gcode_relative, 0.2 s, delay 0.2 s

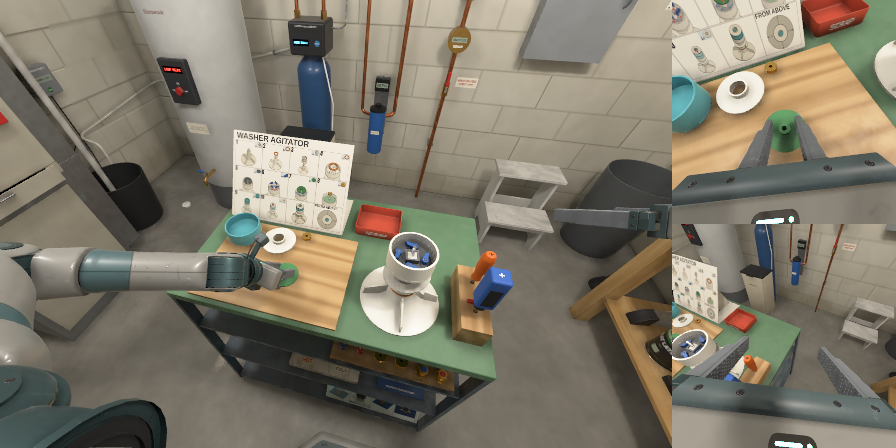R 611 -363 346, 69 35 -63, 37 -92 -11, 128. L 544 281 35, 61 -13 -78, -22 -98 0, 40. Base. Camera 133 19 701, 68 17 -71, 24 -97 0

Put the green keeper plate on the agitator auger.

G4 P0
